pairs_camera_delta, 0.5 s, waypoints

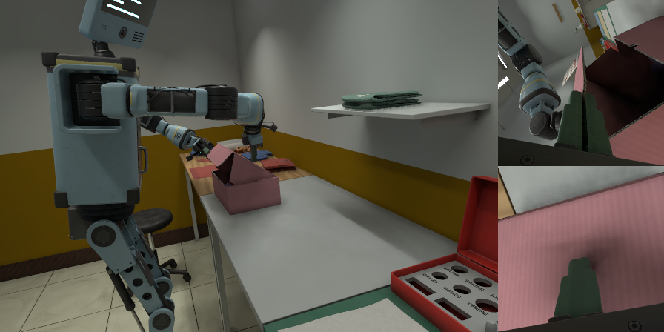R 21 -31 1304, 4 86 51, 29 47 -83, 0. L -179 -59 1416, 31 20 -93, 66 65 36, 2. Base. Camera 466, -10 -97 -24

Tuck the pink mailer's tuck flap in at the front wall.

R: position x=+0 y=+0 z=+0 grip=+2 | L: position x=+9 y=+9 z=+5 rotation rx=+3.8 ry=+2.3 rz=-12.5 grip=-2
